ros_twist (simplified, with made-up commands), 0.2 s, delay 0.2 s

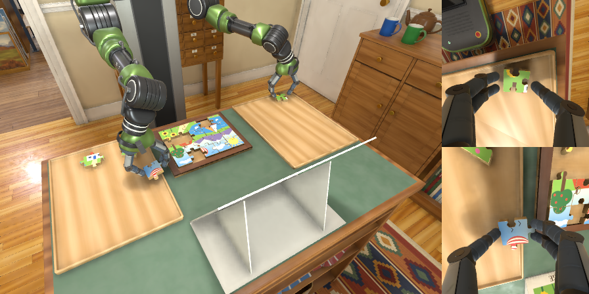R 530 -212 46, -1 19 -98, -5 98 19, 49, tips 0 -33 145, 12 33 146, -12 33 146. L 358 406 38, -1 -1 -100, 32 95 -1, 52, tips 0 35 145, 12 -34 146, -12 -34 146. Base. Camera 1061 -284 585, -64 36 -68, 48 88 2

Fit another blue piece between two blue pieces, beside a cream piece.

right_twist: {linear: {x: -0.008, y: 0.146, z: -0.003}, angular: {x: -0.20, y: -0.21, z: 1.54}}
right_gripper: {position: 0.034}
right_thumb: {thumb_x: 0.000, thumb_y: 0.000, thumb_z: 0.000}
right_index: {index_x: 0.000, index_y: 0.000, index_z: 0.000}
right_middle: {middle_x: 0.000, middle_y: 0.000, middle_z: 0.000}
left_twist: {linear: {x: 0.000, y: 0.000, z: 0.000}, angular: {x: 0.00, y: 0.00, z: 0.00}}
left_gripper: {position: 0.052}
left_thumb: {thumb_x: 0.000, thumb_y: 0.000, thumb_z: 0.000}
left_index: {index_x: 0.000, index_y: 0.000, index_z: 0.000}
left_middle: {middle_x: 0.000, middle_y: 0.000, middle_z: 0.000}
cmd_vel: {linear: {x: 0.000, y: 0.000}, angular: {z: 0.00}}
